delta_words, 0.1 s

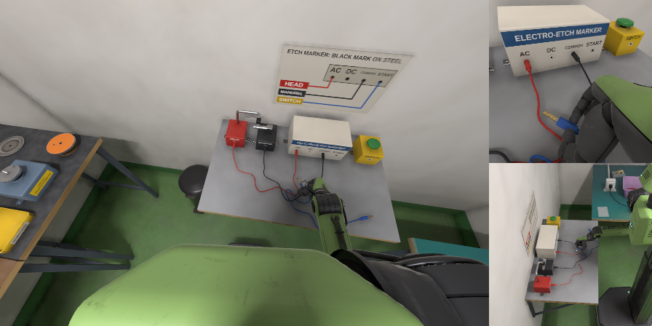R 240 717 281, -37 90 25, 75 13 64, 2, tips 19 34 106, 18 57 108, 7 44 64, -10 42 57. Base. Camera 763, 0 87 49, 100 0 0

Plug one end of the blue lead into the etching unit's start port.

R right 39 up 4 away 23 tipnear 1 cw 10 tipleft 1 close 2t501503499i501496498m500500500r500501499 B500500500
